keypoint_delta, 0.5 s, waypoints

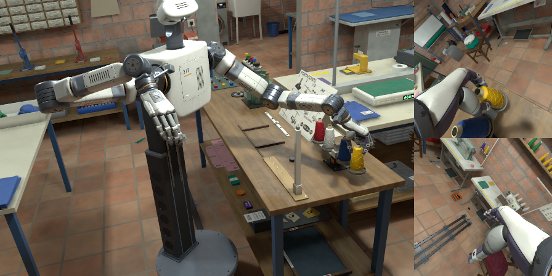R -170 501 1084, 0 100 0, 59 0 -81, 96, tips 15 -12 123, 21 106 124, 4 106 125, -13 107 122, -28 104 102. L 553 818 1433, 1 100 -6, -95 2 30, 32, tips 14 -23 124, 24 -69 125, 7 -70 125, -10 -43 56, -22 -42 51. Base. Camera 976, -4 44 90, 100 10 0

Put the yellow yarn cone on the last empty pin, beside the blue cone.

R500500500t500500500 L502510493513500502485502511t503473492i498515496m499513496r500501500l501500500 B500500500
